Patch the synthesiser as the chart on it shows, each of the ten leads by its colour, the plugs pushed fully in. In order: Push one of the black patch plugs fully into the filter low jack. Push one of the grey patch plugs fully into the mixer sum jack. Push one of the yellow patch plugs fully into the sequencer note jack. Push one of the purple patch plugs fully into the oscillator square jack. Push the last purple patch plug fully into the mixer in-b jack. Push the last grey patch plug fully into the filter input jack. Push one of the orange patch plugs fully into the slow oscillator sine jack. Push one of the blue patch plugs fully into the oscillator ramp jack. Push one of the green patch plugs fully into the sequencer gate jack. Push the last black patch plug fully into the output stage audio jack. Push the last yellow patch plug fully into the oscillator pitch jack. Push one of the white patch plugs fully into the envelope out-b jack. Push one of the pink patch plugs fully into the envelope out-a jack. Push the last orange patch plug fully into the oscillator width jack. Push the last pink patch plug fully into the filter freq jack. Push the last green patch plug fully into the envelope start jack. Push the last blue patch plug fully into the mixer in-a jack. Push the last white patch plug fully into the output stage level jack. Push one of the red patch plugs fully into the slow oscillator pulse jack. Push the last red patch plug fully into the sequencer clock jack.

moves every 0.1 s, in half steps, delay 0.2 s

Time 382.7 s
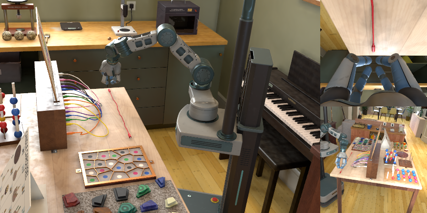C527 R444713741486587548415465538022t500480657i521500658m500520657r479500657e517632701

R504550499497494499500
R501538497e501518502
R502522499
R501508502
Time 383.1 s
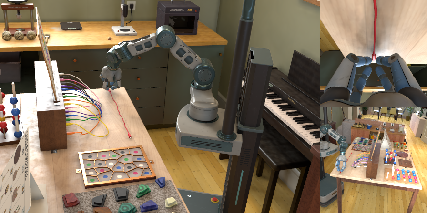C527 R444723741484587546413466535022t500480657i521500658m500520657r479500657e516635702

R497504499
hold
hold
R500500500
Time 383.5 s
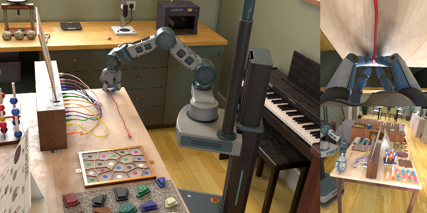C527 R444725741484587546413466535022t500480657i520500657m500520657r479500657e516637702

hold
Rt500504500i495500500m500495500r505500500
hold
Rt500504500i495500500
Rt500504500i495500500m500495500r505500500
Rt500504500i495500500m500495500r505500500
Rt500505500i494500499m500495500r505500500
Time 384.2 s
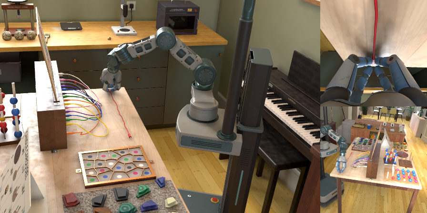C527 R444725741484588546413466535014t500483657i516500658m500516657r483500657e516637702

R501500502t500506500i493500499m500495500r505500500
Rt500506499i492500499m500495500r505500500
Rt500508499m500494500r506500500
Rt500507497i491500496m500493497r507500497
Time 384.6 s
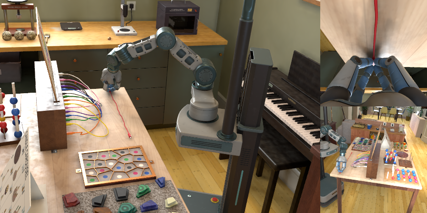C527 R444725741484588546413466535006t500486659i514500659m500512658r488500658e516637702

Rt500514493i480500489m500483490r517500490
Rt500520488i471500482m500474483r526500483
Rt500521488i469500481m500473482r527500482
Ri470500481
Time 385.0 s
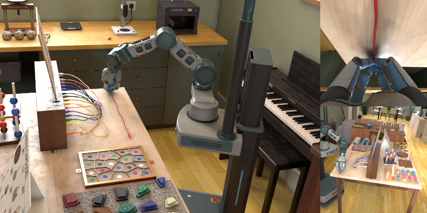C527 R444724741484588546413466535002t500488659i513500660m500509658r490500658e516637702

hold
hold
R499500503
hold
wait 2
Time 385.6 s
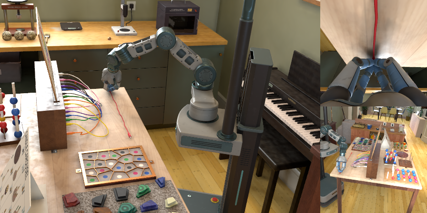C527 R444724741484588546413466535001t500489659i511500659m500509658r491500658e516637702

R500498500t500523486i467500478m500470479r530500479
R500496500t500527483i462500472m500465474r535500474
R500488500t500527482i461500471m500464473r536500473
R499478498500498500500
R500460494500492500500
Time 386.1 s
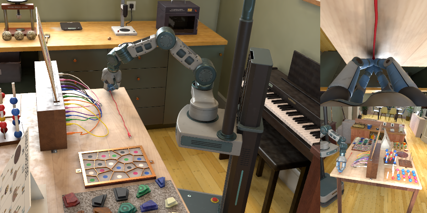C527 R444724741484588546413466535001t500489659i511500659m500508658r491500658e516637702

R502446487500484500500
R503438478500474500500
R503436473500466500500
R502440470500462500500
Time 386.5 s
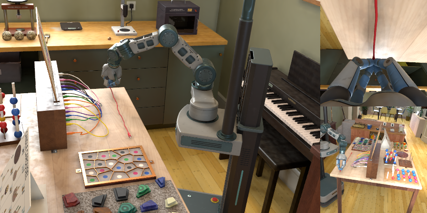C527 R444716740481587545411466530000t500489659i511500659m500508658r491500658e520632702

R503446467500462500500
R503452461500462500500
R504456452500462500500
R506462443499462498500
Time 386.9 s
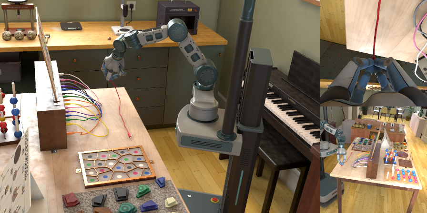C527 R444704733470587538406465505000t500489659i511500659m500508658r491500658e530625702

R507468434499462498500
R505472424500462500500
R506476415500460500500e534488488
R509482404499460498500e531492485
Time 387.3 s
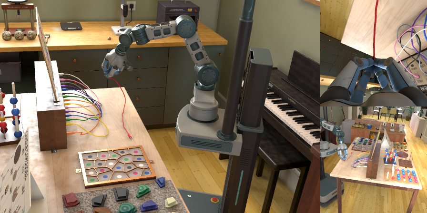C527 R445695721461587529408466478000t500489659i511500659m500508658r491500658e539620701

R509484397497462499500e524494485
R509490393498464501500
R509492393500464500500
R509492391500464500500
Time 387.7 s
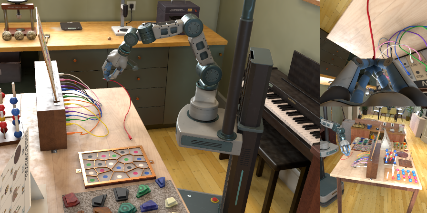C527 R447691701454587516418466453000t500489659i511500659m500508658r491500658e546618697

R509494391499464498500
R504496391497466499500
R502502389498468501500
R495506389500470500500
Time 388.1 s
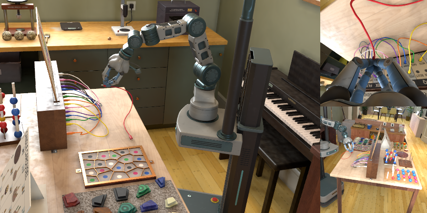C527 R449689677452587504434466433000t500489659i511500659m500508658r491500658e547616694

R490510391500472500500
R482518394500476500500
R476524396500480500500
R469530399498486501500
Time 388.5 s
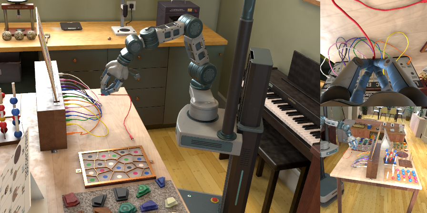C527 R448690653452588493450466420000t500489659i511500659m500508658r491500658e541617690

R462536403498490501500
R455542408500494500500
R450544411500494500500
R444548418
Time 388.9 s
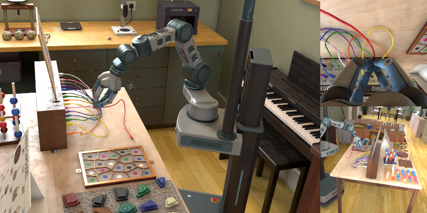C527 R442697631454588487459466415000t500489659i511500659m500508658r491500658e529622680

R438548431499496503500e437552446
R441540453
R450526477
R463512492
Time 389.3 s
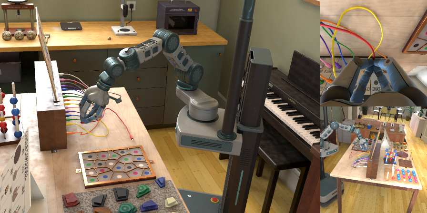C527 R430707614454588486462467414000t500489659i511500659m500508658r491500658e513631667

R477504495
hold
R498498501
hold
